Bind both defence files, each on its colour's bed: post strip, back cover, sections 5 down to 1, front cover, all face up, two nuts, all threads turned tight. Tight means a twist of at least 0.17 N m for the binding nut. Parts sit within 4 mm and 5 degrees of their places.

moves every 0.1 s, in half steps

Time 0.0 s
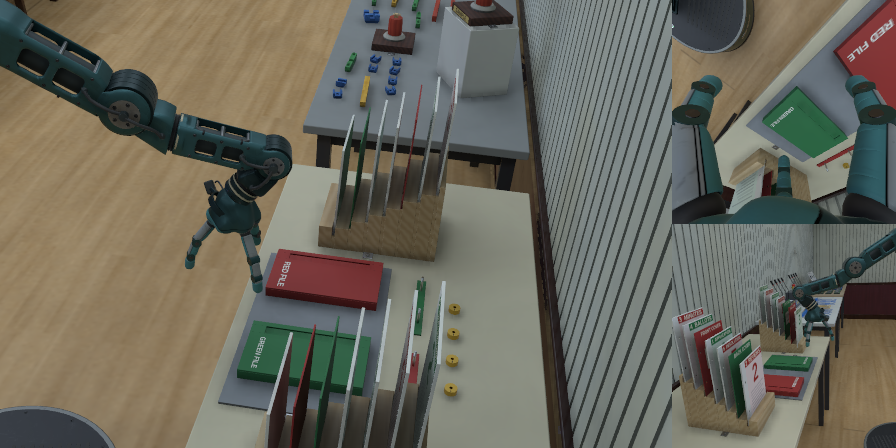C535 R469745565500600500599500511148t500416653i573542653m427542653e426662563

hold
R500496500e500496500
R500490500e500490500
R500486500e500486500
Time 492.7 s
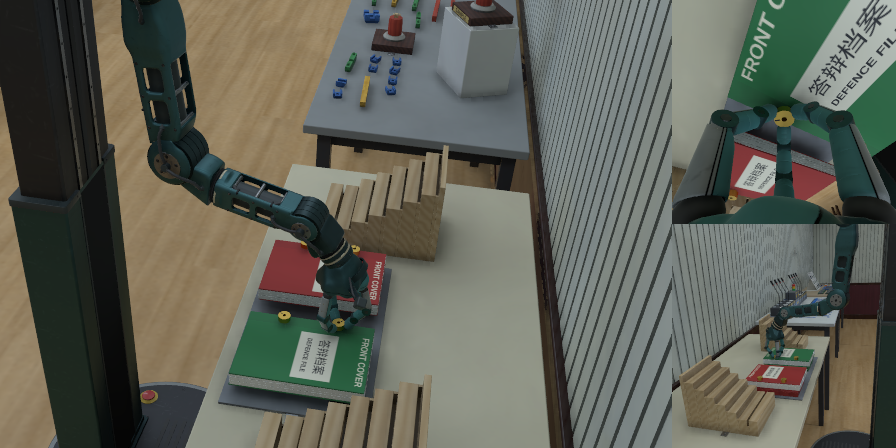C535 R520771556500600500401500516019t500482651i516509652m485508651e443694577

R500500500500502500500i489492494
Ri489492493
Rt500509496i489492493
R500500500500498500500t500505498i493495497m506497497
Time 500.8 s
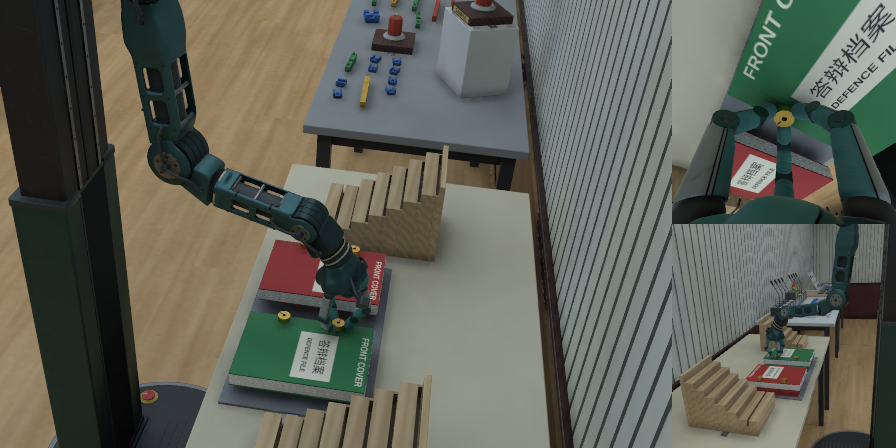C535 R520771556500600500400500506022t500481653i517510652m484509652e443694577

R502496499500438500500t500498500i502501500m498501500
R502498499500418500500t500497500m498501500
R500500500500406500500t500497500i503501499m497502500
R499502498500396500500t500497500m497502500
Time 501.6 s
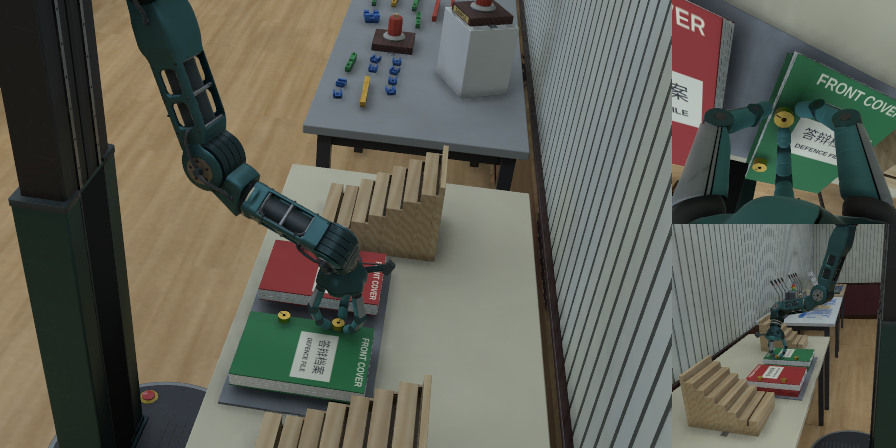C535 R521771556501600500484500401032t500475652i521512652m479512652e460690567

R500500500501378502500
R500500500499378503500
R500498500498378501500
R500500500500378500500
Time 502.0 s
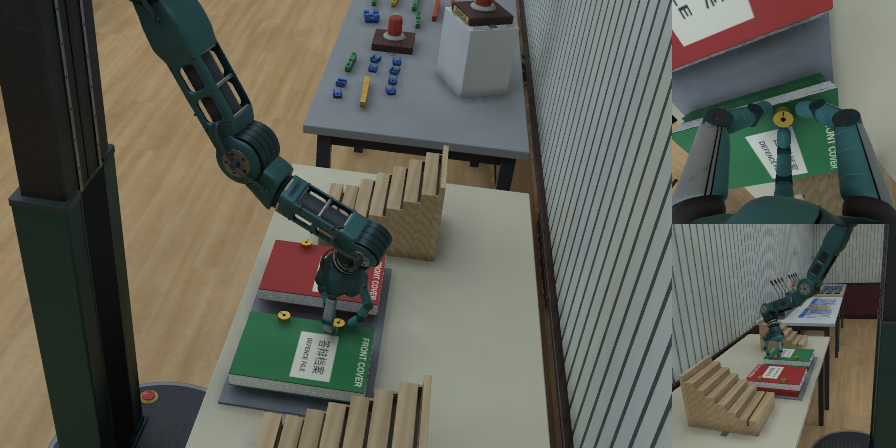C535 R520771556501600500567499425033t500475652i521512652m479512652e476683563

R501500502501378502500
R501498502501378502500
R501498502500378500500
R500500500500378500500
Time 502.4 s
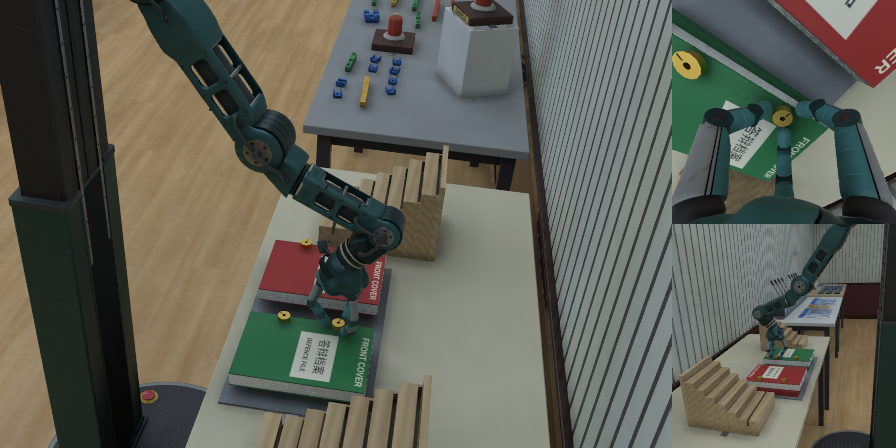C535 R521771556500600501600500504033t500475652i521512652m479512652e483679568

R498500501499378498500
R501500502499378498500
R498500501497378499500
R498500501497378499500
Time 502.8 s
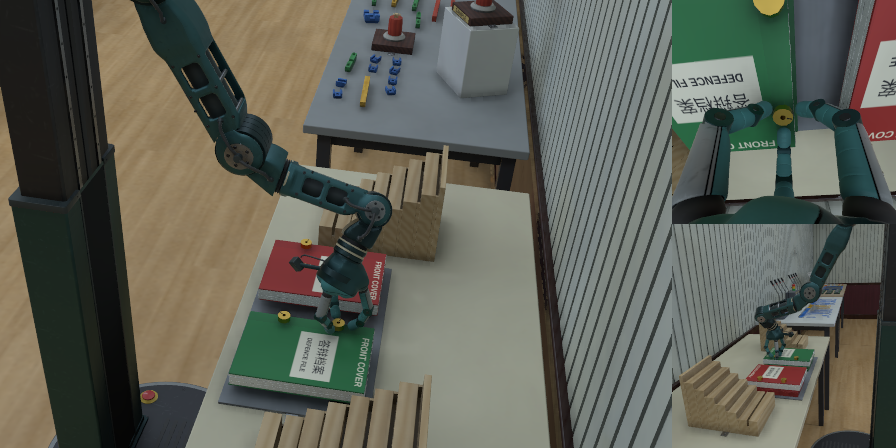C535 R521771556500600501560499580033t500475652i521512652m479512652e473686575

R498500501500378500500
R498500501500378500500
R498500501499378498500
R498502501499380498500
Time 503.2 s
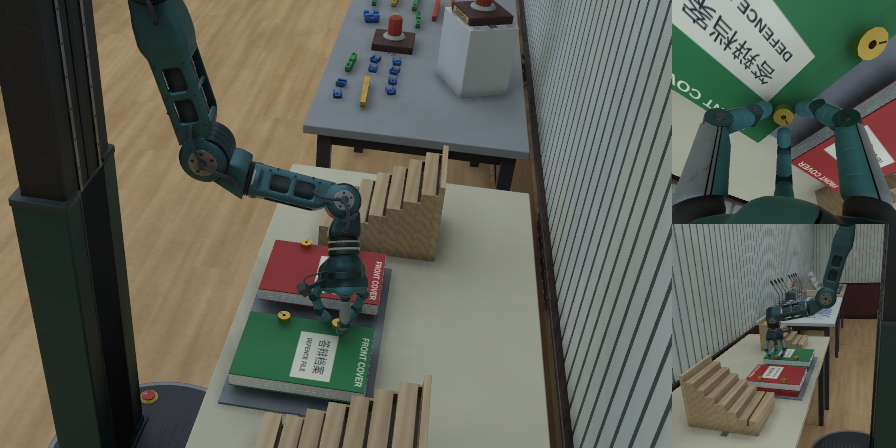C535 R521771556499600501476499597033t500475652i521512652m479512652e456692578

R497502499499386498500
R499502498499396498500
R499502498500408500500
R500502500502418499500
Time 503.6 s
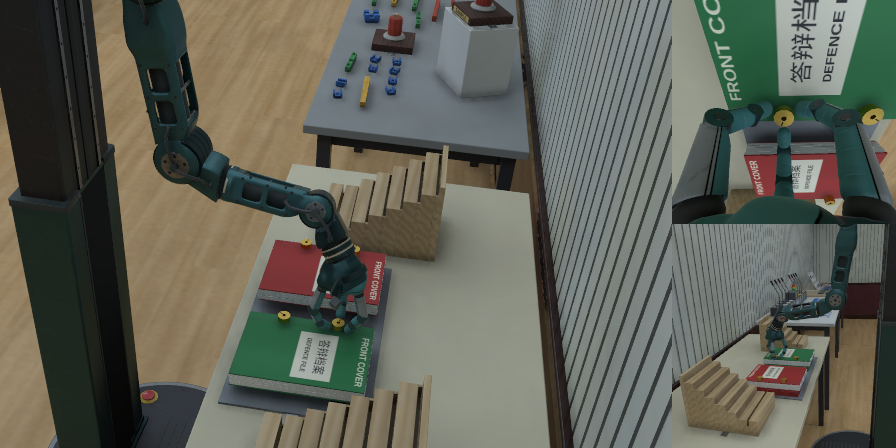C535 R521771556499600500417499556033t500475652i521512652m479512652e445694578

R500502500501436497500
R499500498499466498500
hold
hold
